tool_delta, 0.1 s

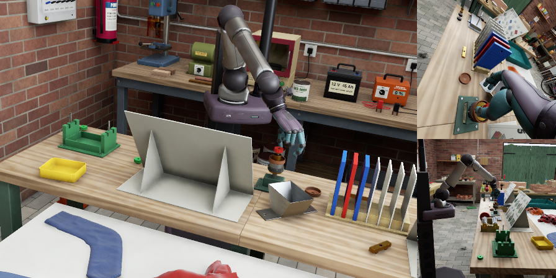R 331 578 1435, 0 100 0, 72 0 -69, 53, tips 17 12 124, 24 80 126, 6 80 125, -10 40 66, -22 39 59. Base. Camera 733, 3 37 93, 100 -9 0

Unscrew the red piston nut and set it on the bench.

R480481500500500500499t498501500i500501500m500500500r500500500l500500500 B500500500
